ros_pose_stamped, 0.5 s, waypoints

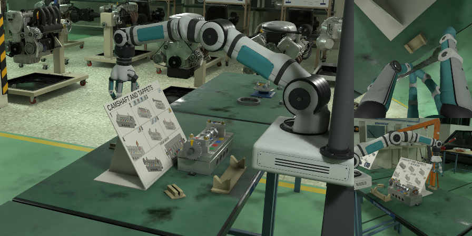R 789 -147 179, 6 -1 -100, 100 2 6, 9, tips 0 -14 147, 95 -30 144, 8 10 146, -7 9 146, -89 -29 145. Base. Camera -148 1491 674, 38 -88 -29, -92 -40 3
pose: {position: {x: 0.7890, y: -0.1469, z: 0.1793}, orientation: {x: 0.701, y: 0.713, z: 0.018, w: 0.027}}
gripper: {position: 0.0091}
thumb: {thumb_x: 0.0000, thumb_y: -0.0136, thumb_z: 0.1467}
index: {index_x: 0.0945, index_y: -0.0304, index_z: 0.1435}
middle: {middle_x: 0.0079, middle_y: 0.0097, middle_z: 0.1457}
ring: {ring_x: -0.0067, ring_y: 0.0093, ring_z: 0.1459}
little: {little_x: -0.0893, little_y: -0.0287, little_z: 0.1446}
base: {forward: 0.0000, left: 0.0000, turn_left: 0.000}

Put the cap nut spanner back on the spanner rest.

pose: {position: {x: 0.7897, y: -0.1186, z: 0.0604}, orientation: {x: 0.678, y: 0.735, z: 0.001, w: 0.001}}
gripper: {position: 0.0066}
thumb: {thumb_x: 0.0010, thumb_y: 0.0119, thumb_z: 0.1292}
index: {index_x: 0.1003, index_y: -0.0321, index_z: 0.1398}
middle: {middle_x: 0.0004, middle_y: -0.0119, middle_z: 0.1310}
ring: {ring_x: -0.0034, ring_y: -0.0091, ring_z: 0.1356}
little: {little_x: -0.0894, little_y: -0.0287, little_z: 0.1445}
base: {forward: 0.0002, left: -0.0001, turn_left: 0.000}
